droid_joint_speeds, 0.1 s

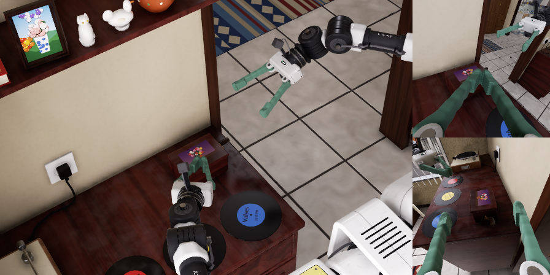R joints 130 6 -91 50 -30 43 -108, 770 148 991, 0 93 -38, 100 -1 -1, 124. L joints 42 93 -11 117 -9 13 -94, 652 395 989, 73 -62 -28, -64 -76 1, 0. Torso joints 258. Camera -370 935 2346, 59 -33 -74, -54 -84 -7

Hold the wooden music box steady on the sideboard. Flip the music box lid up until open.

[0.07, 0.05, 0.01, 0.16, 0.03, -0.10, 0.04, 0.00, 0.14, 0.22, -0.29, 0.07, 0.33, 0.00, 0.09, 1.00, -0.100]
